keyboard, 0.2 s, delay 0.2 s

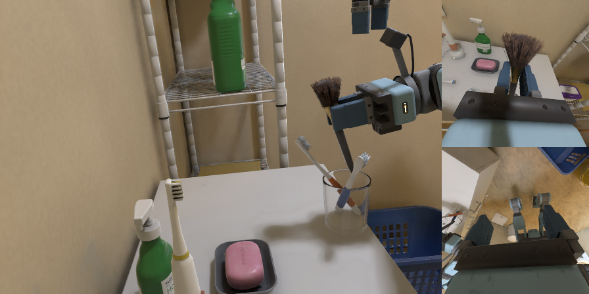R 364 63 930, 0 100 0, 70 0 72, 94. L 170 168 560, -99 17 0, 0 0 100, 21. Camera 378, -4 34 94, 99 11 0

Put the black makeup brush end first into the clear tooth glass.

L> d3 f31 x21
